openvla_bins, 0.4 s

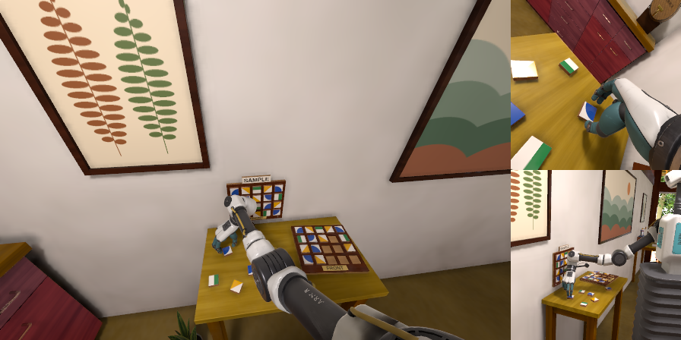R -128 348 767, 0 86 52, -91 21 -35, 45, tips 15 17 124, 23 77 125, 7 77 125, -10 40 66, -21 39 59. Base. Camera 730, 0 -86 -52

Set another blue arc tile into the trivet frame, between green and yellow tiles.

127 131 129 128 128 128 119 128 128 128 128 128 128 128 128 128 128 128 128 128 128 128 128 128 128
